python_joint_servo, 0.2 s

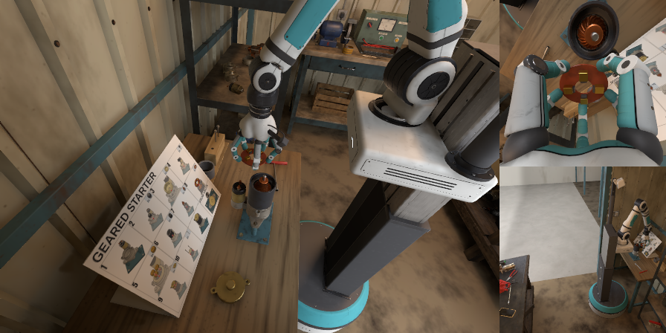R joints -21 19 132 0 29 23, 417 141 1032, 0 0 -100, 100 -2 0, 78, tips 0 -45 146, 44 -14 146, 29 39 146, -28 38 147, -43 -14 146. Torso joints 832. Camera 325 665 1498, 14 -70 -70, -96 -27 8
arm.servo_j([-0.375, 0.336, 2.300, -0.006, 0.507, 0.399])
arm.gripper.move(0.078)
arm.move_thumb(0.000, -0.045, 0.146)
arm.move_index(0.044, -0.014, 0.146)
arm.move_middle(0.029, 0.039, 0.146)
arm.move_ring(-0.028, 0.038, 0.147)
arm.move_little(-0.043, -0.014, 0.146)
torso.move(0.832)

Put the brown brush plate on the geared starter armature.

arm.servo_j([-0.492, 0.254, 2.338, 0.000, 0.551, 0.551])
arm.gripper.move(0.063)
arm.move_thumb(0.000, -0.041, 0.146)
arm.move_index(0.039, -0.013, 0.145)
arm.move_middle(0.025, 0.034, 0.145)
arm.move_ring(-0.024, 0.033, 0.146)
arm.move_little(-0.038, -0.012, 0.145)
